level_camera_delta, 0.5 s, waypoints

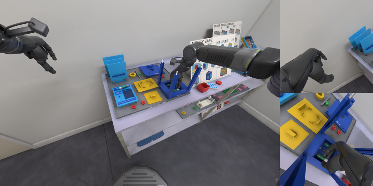R 235 409 442, 18 90 -40, -34 44 83, 13, tips 16 32 124, 23 61 125, 7 60 125, -10 43 56, -22 42 51. L -347 196 341, -8 97 25, 33 26 -91, 39, tips 15 -10 125, 15 -84 126, 6 -44 74, -10 -40 66, -22 -39 60. Base. Head 0 38. Camera 469, 0 73 68, 100 0 0

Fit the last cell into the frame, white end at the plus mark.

R524458441500501500502t499499500i500501500m500502500r500498509l500498508 L501499499500500500499t500500500i500500500m500500500r500500499l500500500
